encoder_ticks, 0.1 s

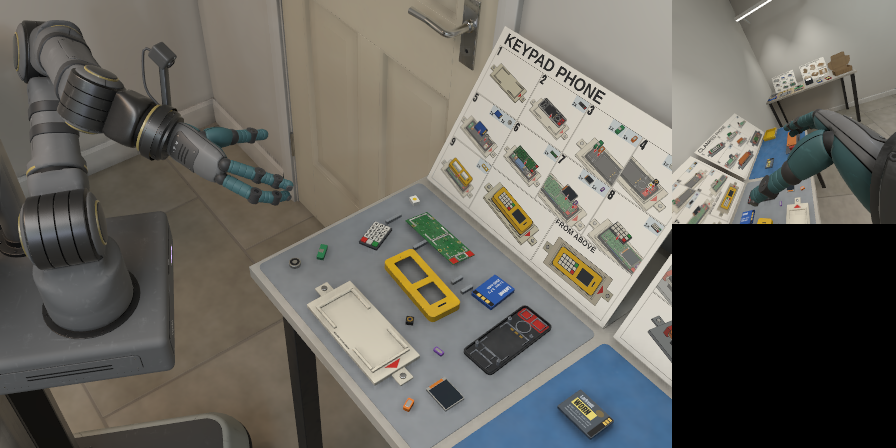R joints 87 -61 22 136 73 52 21, 357 -135 1236, 91 17 -38, 17 -99 -2, 81, tips 13 -10 103, 18 89 104, 3 90 105. Torso joints 520. Base. Camera 340 -843 1843, 9 70 -71, 99 -15 -3
3035,1350,2293,3592,2881,2645,2291,81,13,-10,103,18,89,104,3,90,105,520,0,0,2048

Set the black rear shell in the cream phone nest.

3035,1350,2293,3592,2882,2645,2291,81,13,-10,103,18,89,104,3,90,105,520,8,-51,2119
